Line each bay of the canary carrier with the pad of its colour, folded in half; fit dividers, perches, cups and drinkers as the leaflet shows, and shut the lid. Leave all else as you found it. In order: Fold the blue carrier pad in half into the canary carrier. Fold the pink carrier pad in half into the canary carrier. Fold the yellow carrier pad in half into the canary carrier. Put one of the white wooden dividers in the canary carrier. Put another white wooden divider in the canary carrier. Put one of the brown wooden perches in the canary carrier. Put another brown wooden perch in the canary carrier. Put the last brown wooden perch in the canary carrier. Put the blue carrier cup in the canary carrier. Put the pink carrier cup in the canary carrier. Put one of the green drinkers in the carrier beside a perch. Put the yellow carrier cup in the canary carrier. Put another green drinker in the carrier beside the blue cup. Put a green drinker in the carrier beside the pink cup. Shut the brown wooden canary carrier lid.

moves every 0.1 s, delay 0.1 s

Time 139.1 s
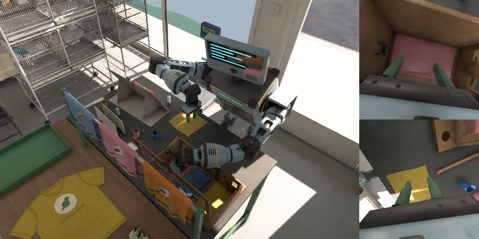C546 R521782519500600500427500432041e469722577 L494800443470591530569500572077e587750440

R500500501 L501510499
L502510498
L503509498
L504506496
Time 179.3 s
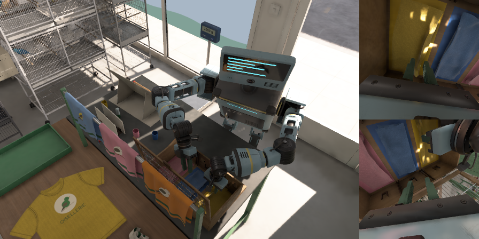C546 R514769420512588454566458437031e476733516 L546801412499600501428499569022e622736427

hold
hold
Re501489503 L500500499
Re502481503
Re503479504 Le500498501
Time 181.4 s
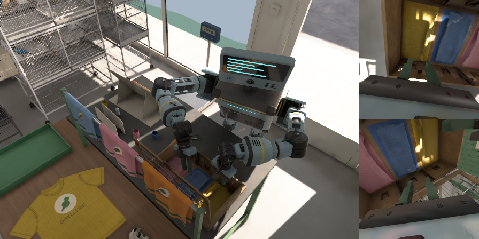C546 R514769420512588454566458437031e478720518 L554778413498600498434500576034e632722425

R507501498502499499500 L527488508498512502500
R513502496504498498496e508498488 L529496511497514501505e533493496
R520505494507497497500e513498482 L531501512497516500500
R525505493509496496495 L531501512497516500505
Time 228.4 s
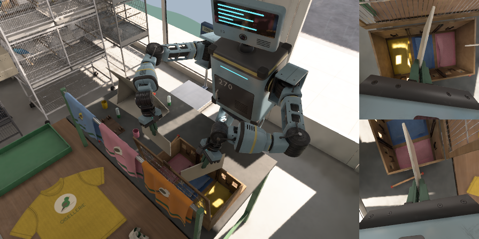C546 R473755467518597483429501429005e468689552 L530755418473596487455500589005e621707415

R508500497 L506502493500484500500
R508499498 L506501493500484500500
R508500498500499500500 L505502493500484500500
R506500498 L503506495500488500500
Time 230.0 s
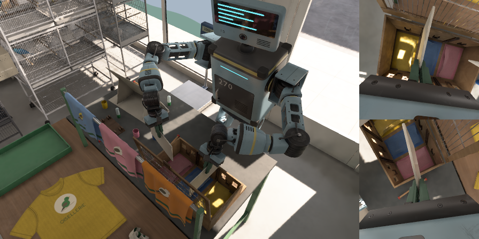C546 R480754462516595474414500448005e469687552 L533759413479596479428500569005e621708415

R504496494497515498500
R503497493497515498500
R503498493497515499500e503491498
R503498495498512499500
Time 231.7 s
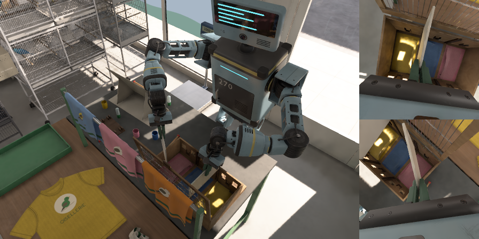C546 R482752458508593465402501479005e470682552 L533762412479595478428500569005e621709416

L500506500
L501508500
L501508499
L501506499
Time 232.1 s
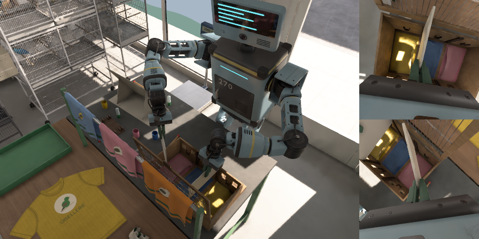C546 R482752458508593465402501479005e470682552 L533765412479595479428500569005e621710416

L501504499
L501503500
hold
hold
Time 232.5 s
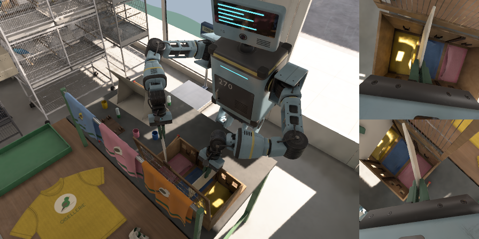C546 R482752458508593465402501479005e470682552 L533767412479595479428500569005e621712416

hold
L500503499
L500506499
L501510500
L501512500
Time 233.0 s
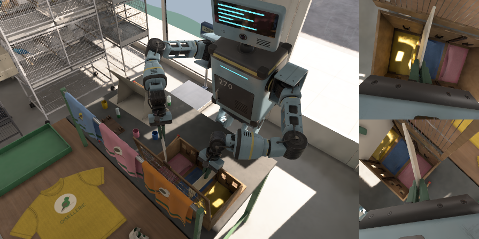C546 R482752458508593465402501479005e470682552 L533769412479595479428500569005e621712416

L500513500e499502500
L500512499
L501512499
L501512500
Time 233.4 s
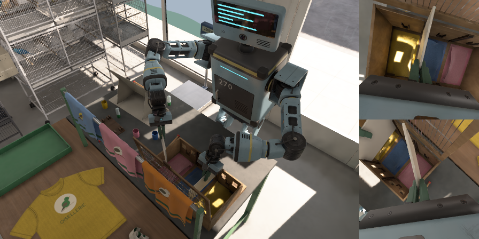C546 R482752458508593465402501479005e470682552 L533775412479595479428500569005e621714416

L501514500
L500513499
L500513499
L501513500
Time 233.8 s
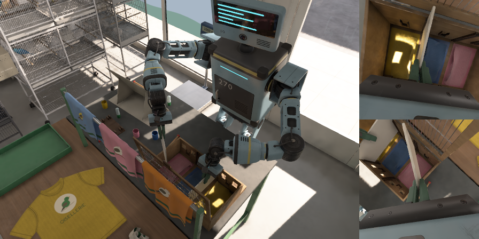C546 R482752458508593465402501479005e470682552 L533780412479595479428500569005e621717416

L501513500
L500512499
L501510499
L501507499
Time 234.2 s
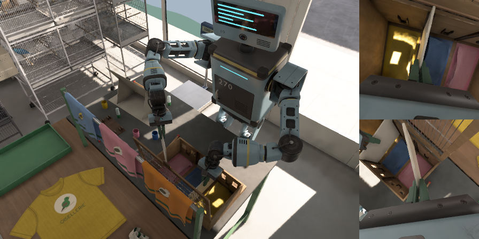C546 R482752458508593465402501479005e470682552 L533786412479595479428500569005e620720417

hold
hold
hold
L500501499
L500503499
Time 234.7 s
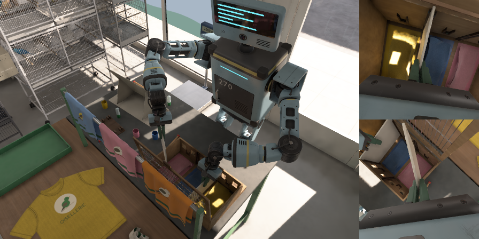C546 R482752458508593465402501479005e470682552 L533787412479595479428500569005e620720417

L501505499
L501506499
L501507499
L501506499
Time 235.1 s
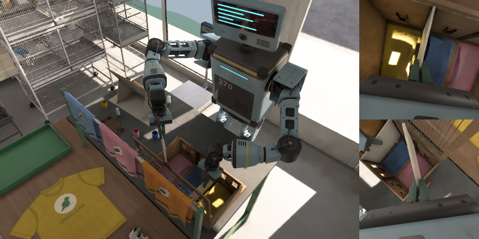C546 R482752458508593465402501479005e470682552 L533789412479595479428500569005e620721418

L501505499
L501504500
L501504500
hold
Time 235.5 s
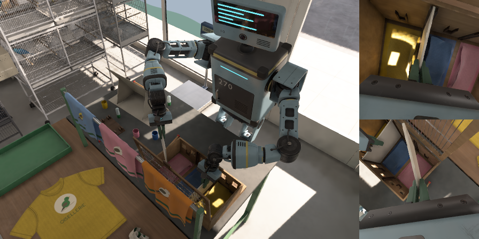C546 R482752458508593465402501479005e470682552 L533790412479595479428500569005e619722418

hold
L501505500
L501506500
L501507500
L501508500
L501509500
L501511500
hold
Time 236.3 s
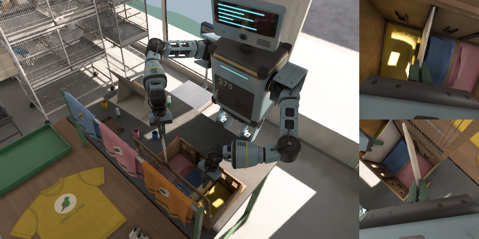C546 R482752458508593465402501479005e470682552 L533790412479595478428500569005e620722418

L502511500
L502511500
hold
hold
L501507500
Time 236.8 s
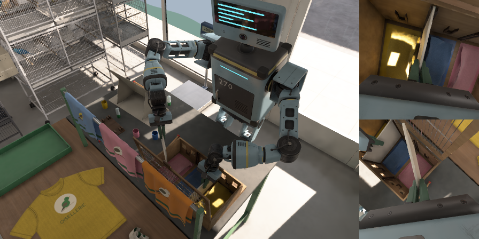C546 R482752458508593465402501479005e470683552 L533791412478595478428500569005e620723418

L501504500
L501500500e499496499
R500499499 L502498500
L501497500
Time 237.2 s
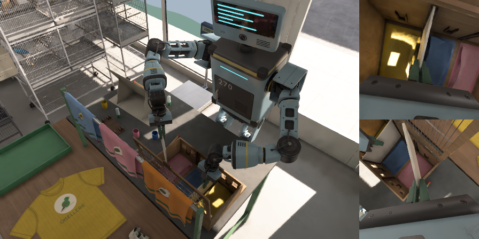C546 R482752458508593465402501479005e470683552 L533791412478595478428500569005e620722418

hold
hold
hold
L501501500
L501503500500499500518
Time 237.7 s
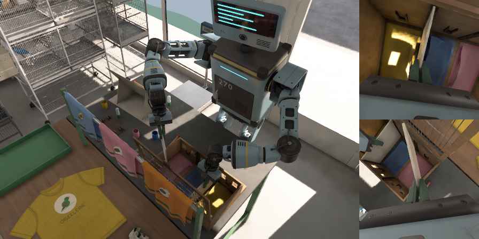C546 R482752457508593465402501479005e470682552 L533790412479595479428500569005e619721418

hold
L500502500
hold
hold
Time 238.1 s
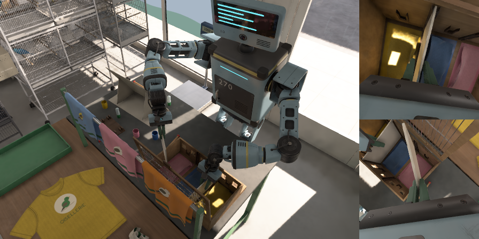C546 R482752457508593465402501479005e470682552 L533791412479595479427500569023e620722418

hold
hold
L500490500
L500478500500501500500
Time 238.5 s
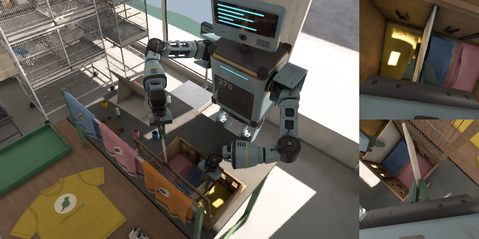C546 R482752457508593465402501479005e470682552 L533790412479596479427500569023e619722418

L500467500500502500500
L501462500500504501500
L503471500500509502500
L504484500500514502500e514489497
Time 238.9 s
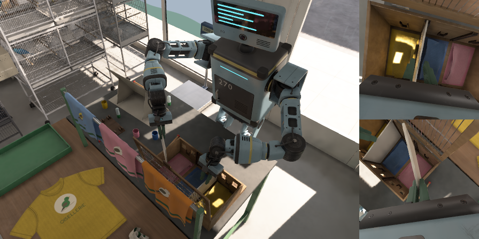C546 R482752457508593465402501479005e470682552 L533776412477595479431499572023e621716416

L504491500500517502500
L503492499500518503500
L504494500500518503500
L505493500500517503500
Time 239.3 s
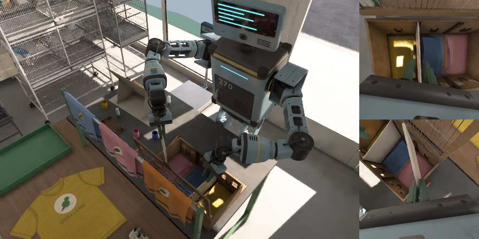C546 R482752457508593465402501479005e470682552 L535772412469594486452497588023e628713415

L505493500500517502500
R501500500500501500500 L504493500500518502500
R503501498500504500500 L504493500500518503500
R506501495501507500500 L505493501501517503500
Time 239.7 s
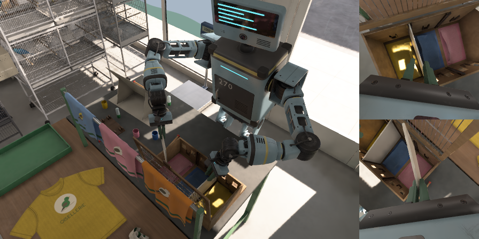C546 R482752457508593465402501481005e470682552 L537768412463593495477496597023e634712415

R509502493502511500500 L506493500501517502500
R512503491502515500500 L505492500500518503500
R513504491502516500500 L505493500500518503500e508496499
R513503491502515500500e513490482 L505493500500517503500
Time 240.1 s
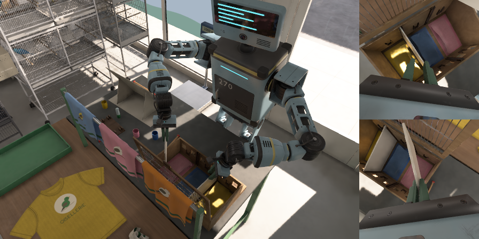C546 R487753454501594466400501499005e473680547 L539765412459591506504495600023e638712415

R512503491502515500500e515490481 L505492501500517503500
R512502491501516500500 L506492501500518503500
R513504492502515500500 L506493500500518502500
R514504491502515499500 L505493500500518502500
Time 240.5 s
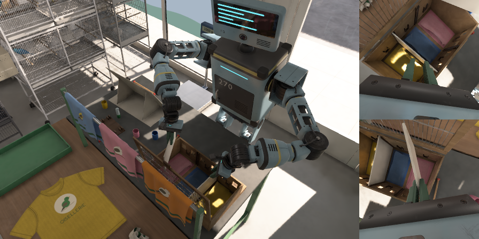C546 R492755450493595469403500523005e479676539 L542762412458589517530496595023e641711415

R514504489502516499500 L505493501500517503500
R515505487502516499500 L506493501500518503500
R517506486502515499500 L507492500500518503500
R517506486502515499500e522502478 L506492500500517503500
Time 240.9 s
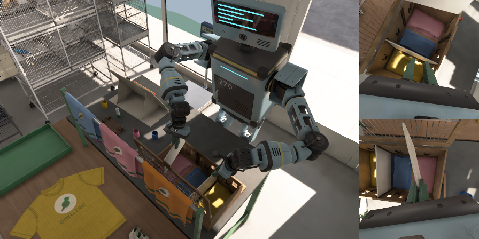C546 R499757445487596475411500546005e486676530 L544758412461587528555498583023e641712415

R517506486502515499500 L505495501500513502500
R517505486501515499500 L503496501500509501500
R513505489501512499500
R509503492501508500500
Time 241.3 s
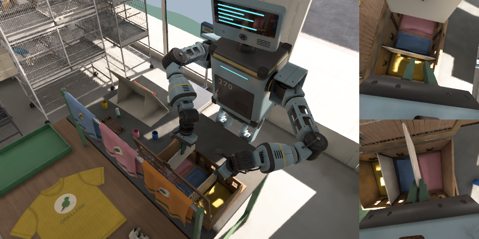C546 R506760439484597481423500564005e496678521 L546756413464586535569500573023e640712415

R504501496500504500500 L500500500500500500500
hold
hold
hold
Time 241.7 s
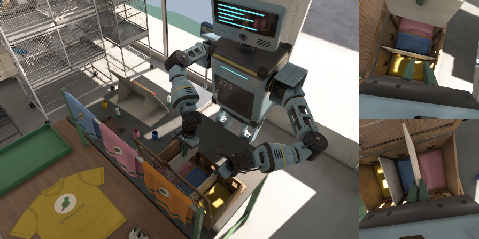C546 R508760438483597482427500569005e499680518 L546756413464586535569500572023e640712415

R500502499
R501503498499501501500
R501503499
hold
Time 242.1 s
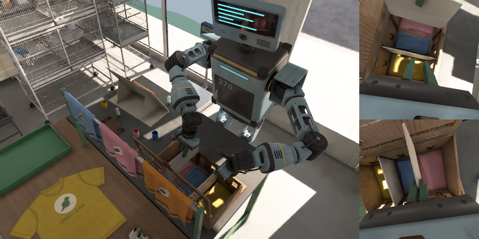C546 R508761437482597481428500569005e499680517 L546756413464586535569500572023e640712415

hold
R500501500
R500502500
R500504500
R500505500
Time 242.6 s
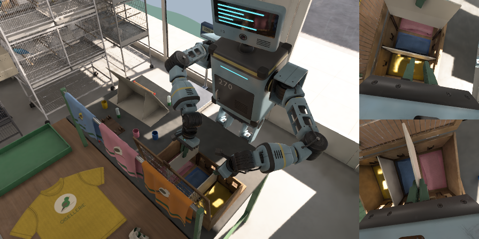C546 R508762437482597481428500569005e500680517 L546756413464586535569500572023e640712415

R500505500
R500505500
R500505500
R500506500
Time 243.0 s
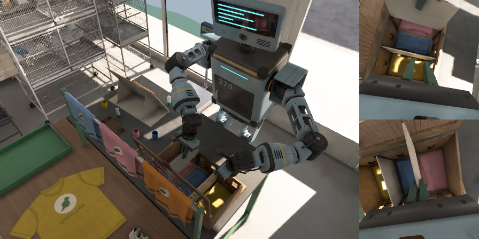C546 R508764437482596481428500569005e499682517 L546756413464586535569500572023e640712415

R500506500
R500505500
R500503500
R500502500
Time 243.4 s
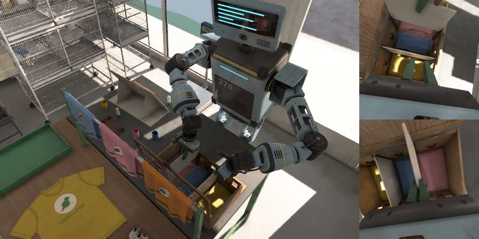C546 R508766437482597481428500569005e500683516 L546756413464586535569500572023e640712415

hold
hold
R500500500
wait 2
R500503500
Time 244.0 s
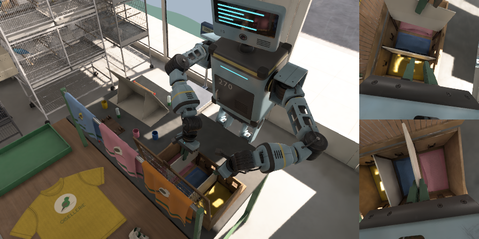C546 R508767437482597481428500569005e500684516 L546756413464586535569500572023e640712415

R500506501
R500510501
R499512500e497512499
R499514500
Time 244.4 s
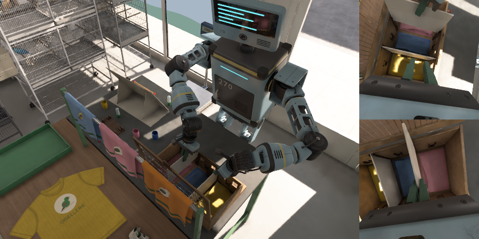C546 R508771437482596481428500569005e499685516 L546756413464586535569500572023e640712415

R500513501
R500513501
R500513501
R500513501
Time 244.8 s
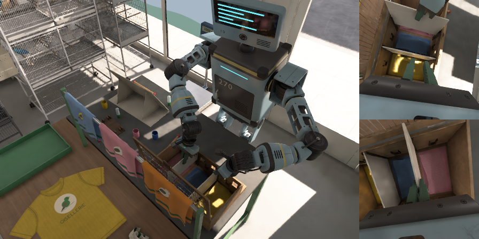C546 R508776437482597481428500569005e499690515 L546756413464586535569500572023e640712415

R499513500
R499514500e499514499
R499514501e498516500
R499513501e499513499
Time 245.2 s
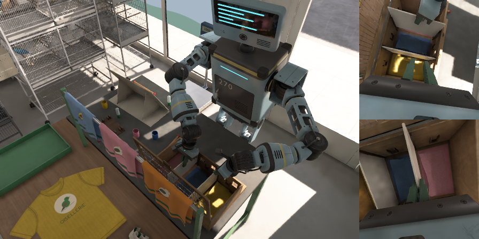C546 R508782437482597481428500569005e499695515 L546756413464586535569500572023e640712415

R499512501
R499511501
R499507501
R499505501
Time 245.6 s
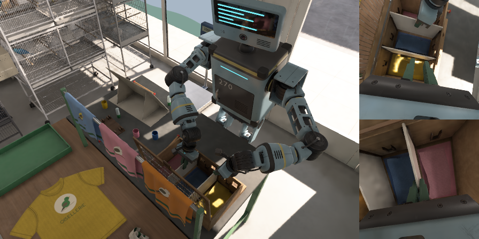C546 R508787437482596481427500569005e499700514 L546756413464586535569500572023e640712415

R499505501
R499505501
R499505501
R498505501
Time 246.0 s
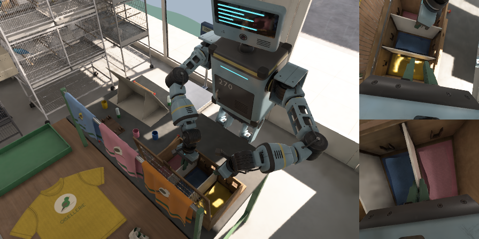C546 R508790437482597481428500569005e499701514 L546756413464586535569500572023e640712415

R498504501
R499503501
hold
hold
R499502501501500501518
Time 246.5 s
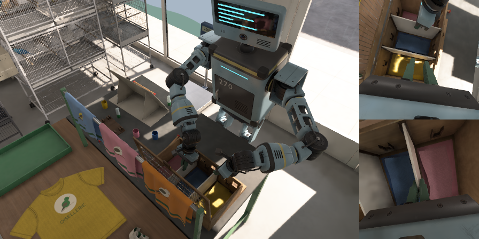C546 R508790437482597481428500569005e499702514 L546756413464586535569500572023e640712415

R498501501
R499500500500500500500
hold
hold
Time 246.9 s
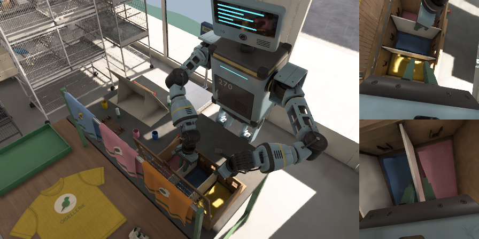C546 R508791437482597482428499569023e499703514 L546756413464586535569500572023e640712415

hold
hold
hold
R501489501
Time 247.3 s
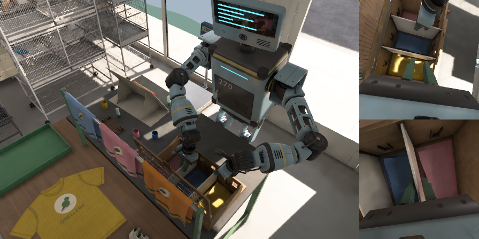C546 R508791437482597482428500569023e499702514 L546756413464586535569500572023e640712415

R502477501500500500504
R501466502e495474505
R500463507500500500505e493470508
R498469519501499499500e484471516
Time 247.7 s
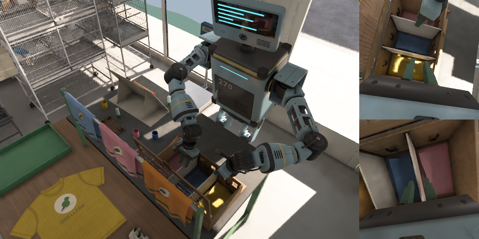C546 R508780438482596481428500569030e498696515 L546756413464586535569500572023e640712415

R495480533503497498500e477476523
R492490542504496497500e473481527
R490492543503496498504e474482530
R491497545504497498500e476487530
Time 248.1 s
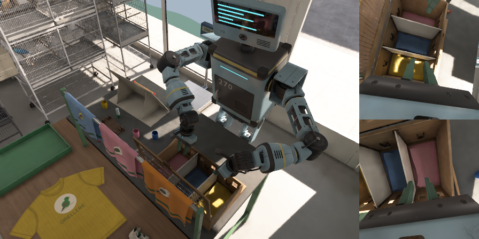C546 R506771453485598484425499566034e489684524 L546756413464586535569500572023e640712415

R491496544504497498500e478487531
R491498545504496497500e479489532
R491501544503496497500
R491506542503497498500
